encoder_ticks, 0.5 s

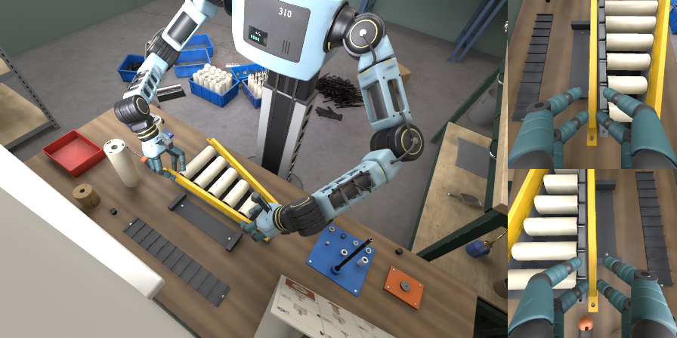R joints 32 31 -42 89 67 -78 33, 484 -92 880, 1 50 -87, 100 0 1, 27, tips 19 -21 131, 19 22 131, -19 12 130, -19 -11 130. L joints 32 49 -42 86 89 -73 17, 483 209 882, 2 -57 -82, -100 -1 -1, 28, tips 19 22 131, 19 -22 131, -19 -11 130, -19 12 130. Torso joints 770. Base. Camera 767 350 1555, -53 -29 -80, -56 83 7
2416,2396,1572,3061,2811,1158,2428,27,19,-21,131,19,22,131,-19,12,130,-19,-11,130,2411,2601,1569,3025,3056,1221,2242,28,19,22,131,19,-22,131,-19,-11,130,-19,12,130,770,0,0,2048

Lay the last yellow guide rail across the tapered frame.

2401,2406,1572,3083,2811,1159,2434,27,19,-22,131,19,21,131,-19,-3,123,-19,2,124,2392,2617,1573,3046,3065,1228,2242,28,19,23,131,19,-22,131,-19,3,123,-19,-3,123,770,0,0,2048
